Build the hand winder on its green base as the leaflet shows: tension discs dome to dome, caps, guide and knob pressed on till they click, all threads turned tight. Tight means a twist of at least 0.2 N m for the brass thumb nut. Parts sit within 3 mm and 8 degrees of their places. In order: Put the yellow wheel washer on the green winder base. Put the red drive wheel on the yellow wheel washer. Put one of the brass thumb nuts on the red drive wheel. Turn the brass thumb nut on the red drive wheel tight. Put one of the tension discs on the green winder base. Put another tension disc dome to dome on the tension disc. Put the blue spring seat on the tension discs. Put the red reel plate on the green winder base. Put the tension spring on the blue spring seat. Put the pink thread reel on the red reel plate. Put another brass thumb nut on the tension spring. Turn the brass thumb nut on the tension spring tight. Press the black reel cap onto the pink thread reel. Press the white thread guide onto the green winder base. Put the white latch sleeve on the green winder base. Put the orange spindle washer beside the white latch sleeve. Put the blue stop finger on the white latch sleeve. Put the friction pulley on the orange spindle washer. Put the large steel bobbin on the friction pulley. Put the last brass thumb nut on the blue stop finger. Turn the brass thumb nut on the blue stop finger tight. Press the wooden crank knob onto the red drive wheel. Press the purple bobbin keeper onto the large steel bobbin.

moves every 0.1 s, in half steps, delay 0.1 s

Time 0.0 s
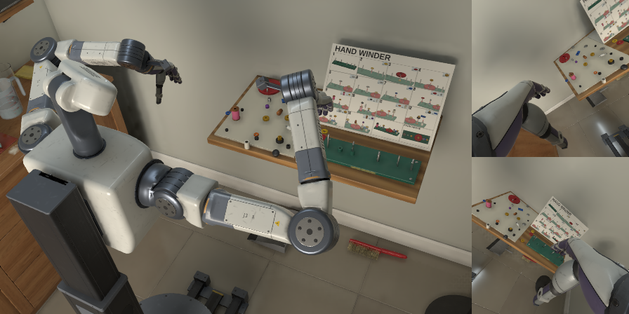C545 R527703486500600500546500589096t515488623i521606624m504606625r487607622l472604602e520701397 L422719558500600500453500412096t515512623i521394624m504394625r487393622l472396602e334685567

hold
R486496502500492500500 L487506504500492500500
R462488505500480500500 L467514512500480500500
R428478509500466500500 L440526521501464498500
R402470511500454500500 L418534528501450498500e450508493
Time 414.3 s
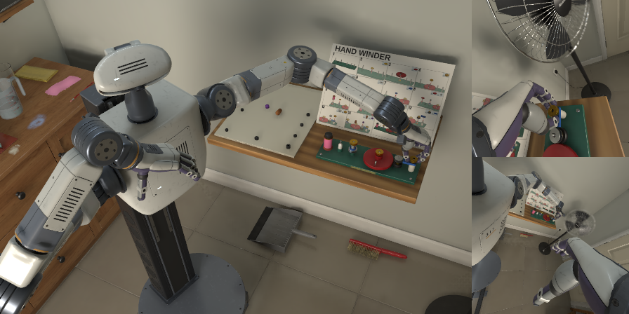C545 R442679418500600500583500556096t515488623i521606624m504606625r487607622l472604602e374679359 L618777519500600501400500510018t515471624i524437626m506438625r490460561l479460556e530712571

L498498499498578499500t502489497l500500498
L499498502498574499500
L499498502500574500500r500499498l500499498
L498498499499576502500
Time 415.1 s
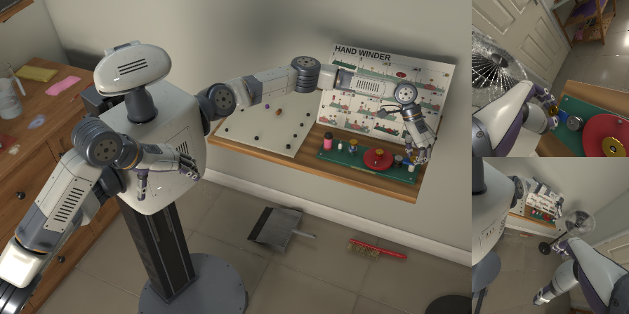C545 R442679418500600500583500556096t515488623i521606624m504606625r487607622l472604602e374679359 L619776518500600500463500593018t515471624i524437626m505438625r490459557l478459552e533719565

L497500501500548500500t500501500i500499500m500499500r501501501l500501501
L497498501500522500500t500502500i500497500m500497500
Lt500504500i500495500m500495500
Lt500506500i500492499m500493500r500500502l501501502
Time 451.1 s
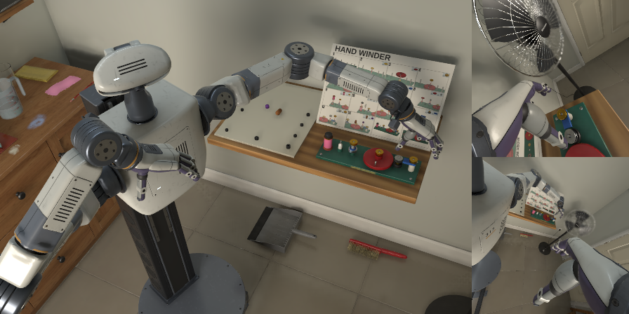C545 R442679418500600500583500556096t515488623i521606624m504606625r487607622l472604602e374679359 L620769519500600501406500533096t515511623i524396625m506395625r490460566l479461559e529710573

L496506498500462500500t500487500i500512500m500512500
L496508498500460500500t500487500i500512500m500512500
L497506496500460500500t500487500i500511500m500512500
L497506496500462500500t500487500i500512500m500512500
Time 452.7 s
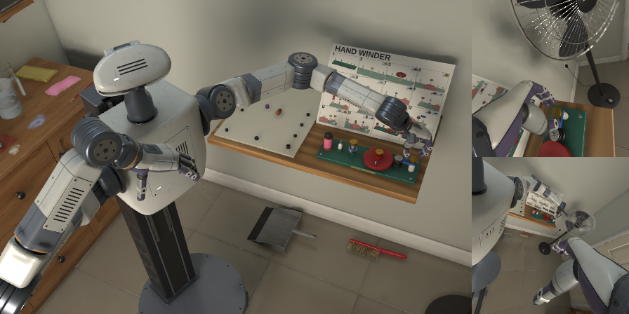C545 R442679418500600500583500556096t515488623i521606624m504606625r487607622l472604602e374679359 L618772518500600500402500479033t515477624i523429625m506429625r490460566l479461560e531717569

hold
hold
hold
L499498502
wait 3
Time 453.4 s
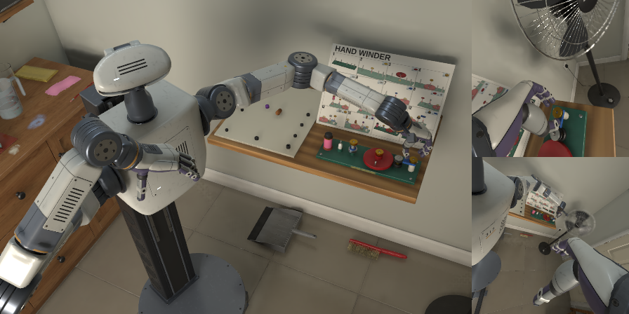C545 R442679418500600500583500556096t515488623i521606624m504606625r487607622l472604602e374679359 L618772518500600500402500479033t515477624i523429625m506429625r490460566l479461560e531717569

L500510500
L502518501
L502524501
L500520500
L500516500
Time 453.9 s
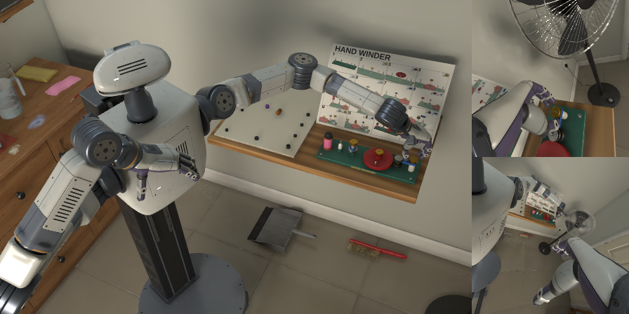C545 R442679418500600500583500556096t515488623i521606624m504606625r487607622l472604602e374679359 L618775519500600500402500479033t515477624i523429625m506429625r490460566l479461560e531718568

L500510500501498498500
hold
L500502500500500500500
L500500500
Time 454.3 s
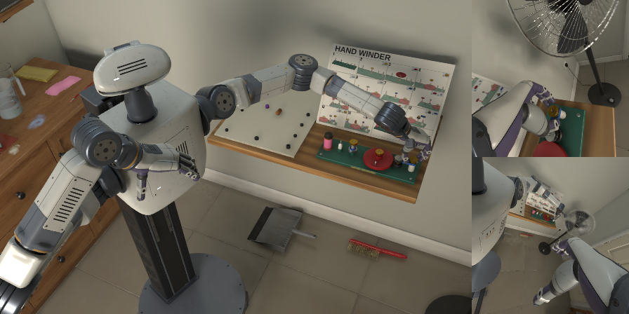C545 R442679418500600500583500556096t515488623i521606624m504606625r487607622l472604602e374679359 L618777519501600500402501478033t515477624i523429625m506429625r490460566l479461560e531719568

Lt500495500i500505500m500505500
hold
Li500505500m500505500
Lt500496500i500505500m500505500
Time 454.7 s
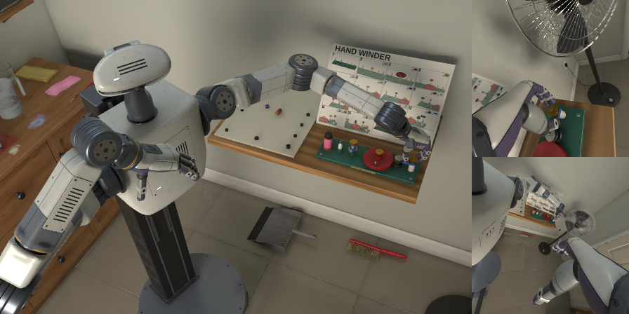C545 R442679418500600500583500556096t515488623i521606624m504606625r487607622l472604602e374679359 L618777519500600500402500479026t515474624i523432625m506432625r490460566l479461560e531718568

Li500505500m500505500
Lt500501500i500503500m500505500
Lt500499500m500501500
Lt501493499i500504499m500502499l500500499
Lt501487497i499506498m500504498r500500497l500500497
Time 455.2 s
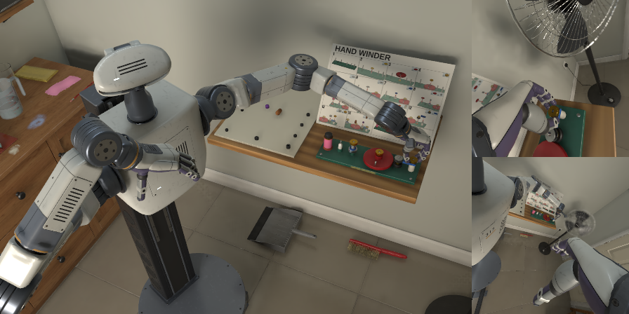C545 R442679418500600500583500556096t515488623i521606624m504606625r487607622l472604602e374679359 L618777519500600500402500479021t515473625i524436626m506437626r490460566l479461560e531718568

Lt502484495i499508497m500506497l501500497
Lt502486496r500500497
Lt502485496i499509498m500507498r500500497l501499498
Lm500507498l500500498
Lr500500497l500500498
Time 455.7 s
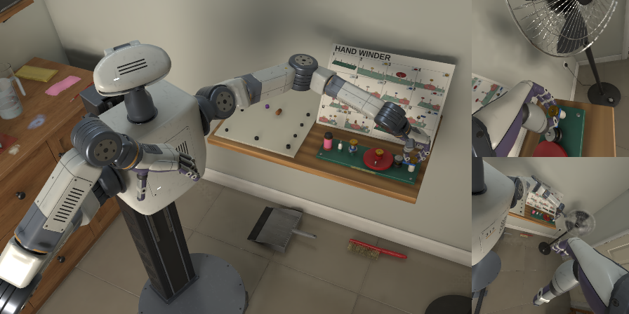C545 R442679418500600500583500556096t515488623i521606624m504606625r487607622l472604602e374679359 L618777519500600500402500479018t515470624i524437625m506437625r490460562l479461556e531718568

Lr500500497l500500498
hold
L500500500500506500500t503475491i497513495m499511495r500499498l500499498
L500500500500516500500t505463483i496519492m499518491
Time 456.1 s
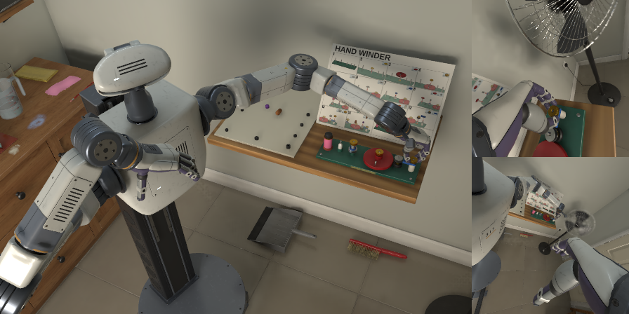C545 R442679418500600500583500556096t515488623i521606624m504606625r487607622l472604602e374679359 L618777519500600500402500479018t515471624i524437626m506438625r490460559l479460554e531718568

L500500500500534500500t506461481i496520491m499519490
L500500500500552500500t506461481i497521492r499499499l500499499
L500500500500564500500m498518491
L499500497500568500500t502461481r500499499l500499499
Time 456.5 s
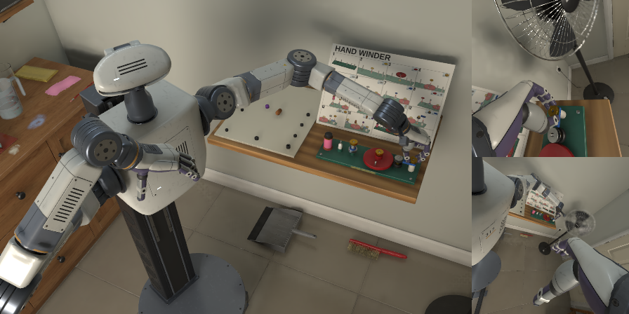C545 R442679418500600500583500556096t515488623i521606624m504606625r487607622l472604602e374679359 L618777519500600501400500499016t518470624i523437625m507439624r490459558l479459552e530715571

L499500497500568500500t499462481i496522491m499516492r500499499
L501500498500570500500
L501498498500562500500t496464482r500499499
L499500497500486500500
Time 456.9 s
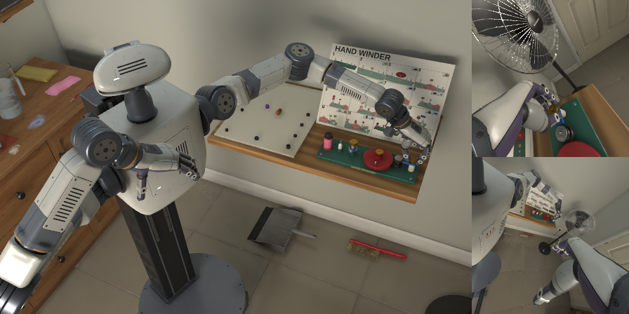C545 R442679418500600500583500556096t515488623i521606624m504606625r487607622l472604602e374679359 L618777519500600501410500544012t524467623i526437626m504442624r490458556l478458551e529711573

Lt489465483i494523490m501512494
hold
Lt489465482
hold
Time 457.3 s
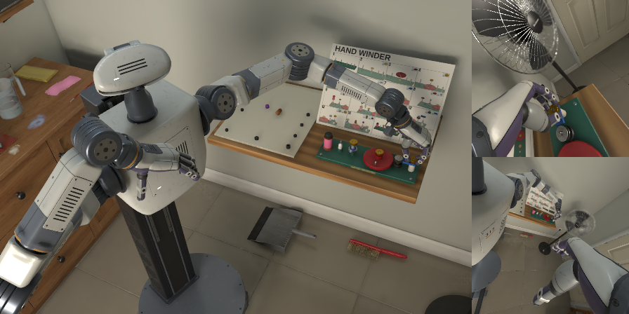C545 R442679418500600500583500556096t515488623i521606624m504606625r487607622l472604602e374679359 L618777519500600501408500538012t524467624i527437626m505441625r490457556l478458551e529711573

L499500497500504500500
L499500497500518500500t489464482i493522491m500515492
L499500497500528500500
L499500497500524500500
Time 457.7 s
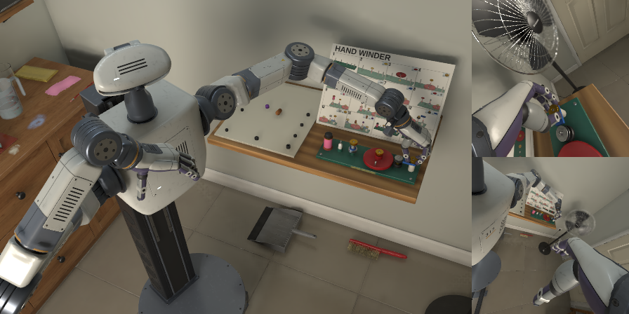C545 R442679418500600500583500556096t515488623i521606624m504606625r487607622l472604602e374679359 L618777519500600501409500541013t523467624i527437626m505441624r490457556l478458551e529711573

Lt487465482
hold
hold
Lt492473489i497517494m502511495
Lt496492498i499505499m501503499
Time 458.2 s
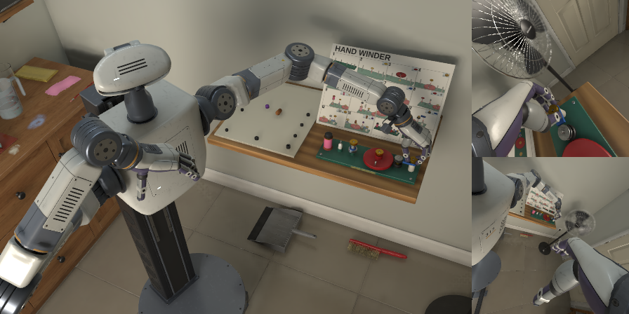C545 R442679418500600500583500556096t515488623i521606624m504606625r487607622l472604602e374679359 L618777519501600500413500550012t524467624i524436626m504442624r490457556l478458551e529711573

Lt500501500i500499500m500499500
Lt499503500i500497500m499496500
Lt498505500i500495500m499494500r500500501
Lt493509500i499493499m501489500r500502503l500500503
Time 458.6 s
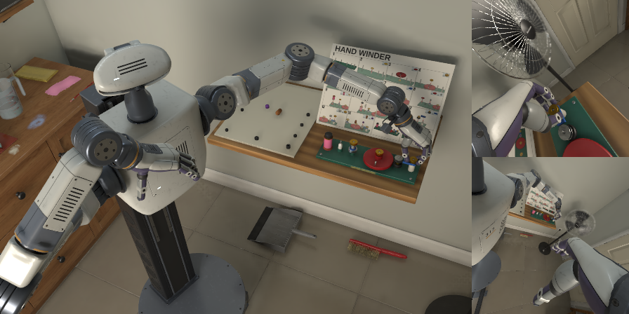C545 R442679418500600500583500556096t515488623i521606624m504606625r487607622l472604602e374679359 L618777519501600500414500550018t525469624i525433626m503439624r490457556l478458551e529711573

Lt491508500i499496499m501489500r500502506l500501504
Lt493504500i499499499m503494500r500500504l501502506
Li500501500m502499501r500500503
Lt498499501r500500502l500500502
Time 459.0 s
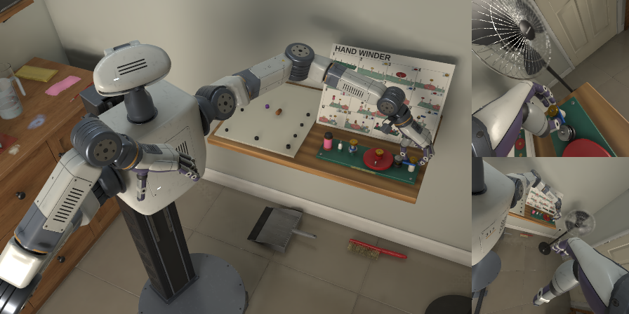C545 R442679418500600500583500556096t515488623i521606624m504606625r487607622l472604602e374679359 L618777519501600500414500551033t517477624i524429625m505429625r490459561l479460556e529711573

Ll500500502
Lr500500502
Lr500500502
Lr500500502
L500492500l500501501
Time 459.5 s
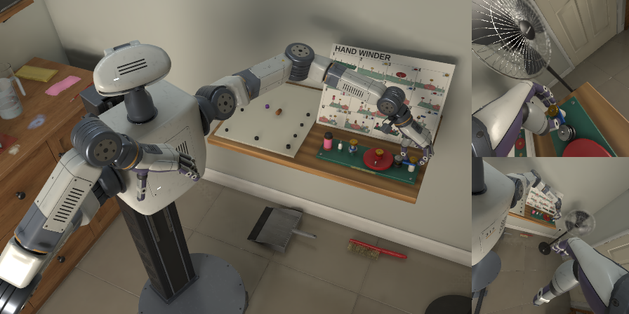C545 R442679418500600500583500556096t515488623i521606624m504606625r487607622l472604602e374679359 L618777519501600500414500551031t515476625i524429625m506430625r490459564l478460559e529711573

L500478500r500501501
L500468500r500501501
L500468500
L500478500
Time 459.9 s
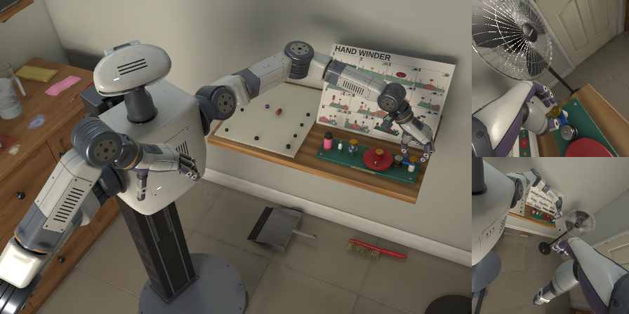C545 R442679418500600500583500556096t515488623i521606624m504606625r487607622l472604602e374679359 L618773519501600500414500551031t515476625i524429625m506430625r490460566l478461560e528710573

L500488500
hold
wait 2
Lt500502500i500498501m500501499
Lt499510501i498489502m500511492
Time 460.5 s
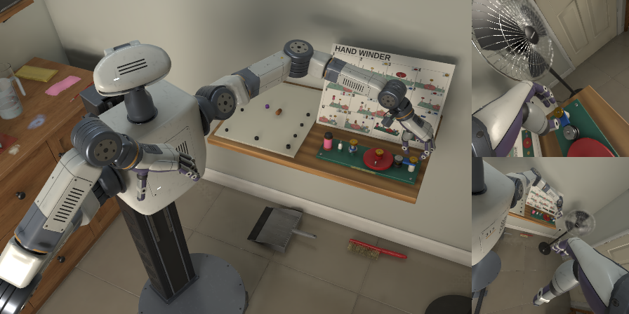C545 R442679418500600500583500556096t515488623i521606624m504606625r487607622l472604602e374679359 L618771519501600500414500551032t515476625i524429626m506430625r490460566l478461560e528709574

Lt499522501i496476501m499524475
Lt500530499i495472499m500523461
Lt501526497i495477496m500512462
Li495488497
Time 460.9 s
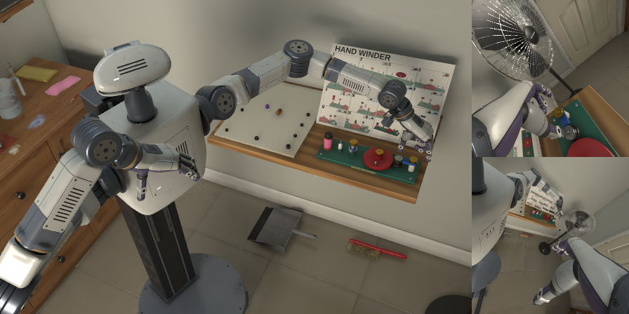C545 R442679418500600500583500556096t515488623i521606624m504606625r487607622l472604602e374679359 L618771519501600500414500551058t515502626i520402626m505455592r490460566l478461560e528709574

Lm501502491
Lm501502495
hold
hold
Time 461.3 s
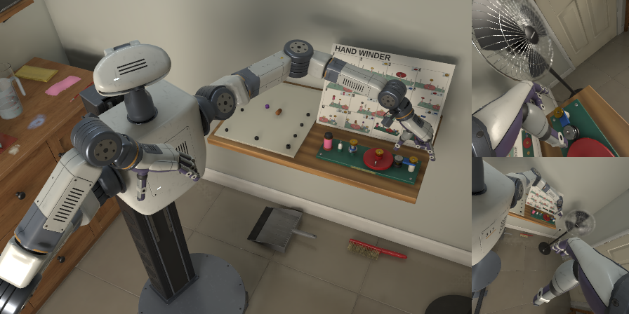C545 R442679418500600500583500556096t515488623i521606624m504606625r487607622l472604602e374679359 L618771519501600500414500551071t515512623i516395624m507457575r490460566l478461560e528709574

L496496503500506500500
L490488506499514502500
L482460504500522500500
L476426495501526498500t500498501i500501500
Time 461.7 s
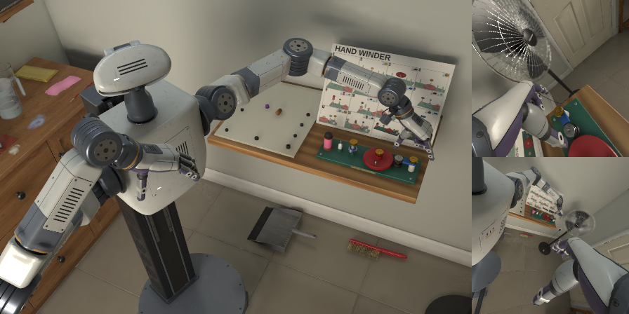C545 R442679418500600500583500556096t515488623i521606624m504606625r487607622l472604602e374679359 L617769520500600500417500556071t515512623i516395624m507457574r490460566l478461560e528707574

L471396487504528496500t500483501i500511501
L468386484508526497500i500516501
L462388492512528499500i500515501
L453396503514532503500t500489499i500514500
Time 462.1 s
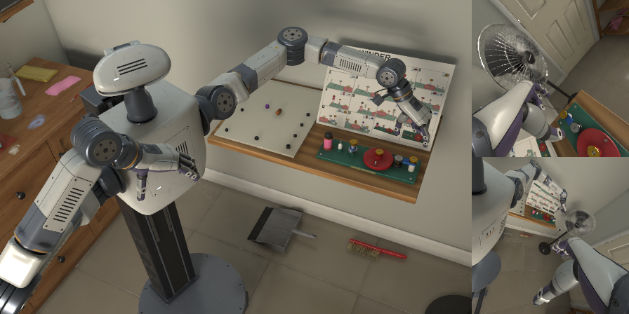C545 R442679418500600500583500556096t515488623i521606624m504606625r487607622l472604602e374679359 L611750517503600504429499570049t515496624i516408625m507457574r490460566l478461560e525699577

L446412518515538505500t499485500i499513500
L441428528512540506500t500484500i500512500
L437446536512540508500t500488500i500512500
L436458542511540510500t500491500i500511500
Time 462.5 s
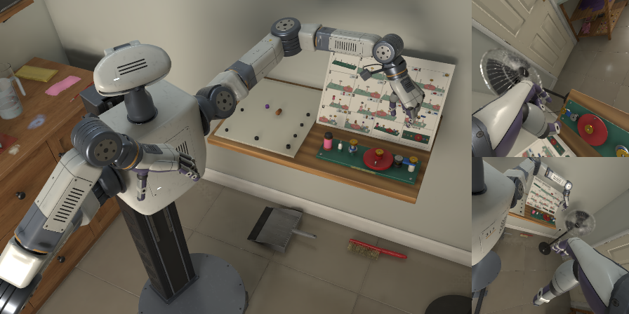C545 R442679418500600500583500556096t515488623i521606624m504606625r487607622l472604602e374679359 L601733521503599513448491585025t515481624i515424625m507457574r490460566l478461560e521692580

L436468546511542510500t500499500i500505500
L437476549511542510500t501485497i502517496m500500498r500499498l501499498
L435482552511542510500t500499500i500503500m499500500r499500500l501500500
L434488554509540509500t501485496i502515495m500500498r500500499l500500499
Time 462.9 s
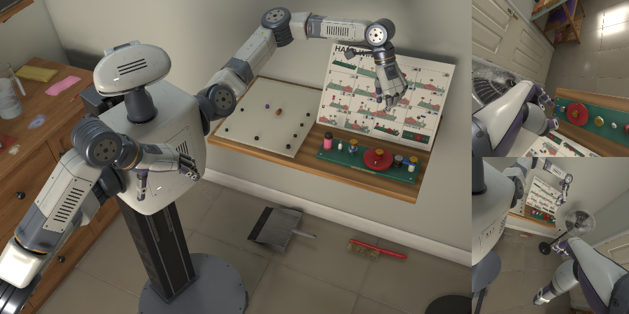C545 R442679418500600500583500556096t515488623i521606624m504606625r487607622l472604602e374679359 L586726532502598520478480596005t515469623i516440624m506457573r490459565l479461559e513683585

L434492559510540507500t500503501i499495501m500500501r500500501l500500501
L432496560510542507500t500504501i499493501r500500501
L431500561509542509500i498490503
L430504563509542509500
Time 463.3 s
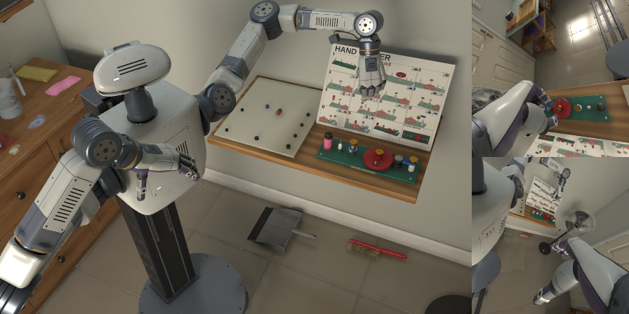C545 R442679418500600500583500556096t515488623i521606624m504606625r487607622l472604602e374679359 L575725542505597525503475597010t515471624i516435624m507457574r490460566l479461560e506680588

L431508566509540509500
L431512566509542509500e449480517
L430516568509542509500
L427518569509542509500
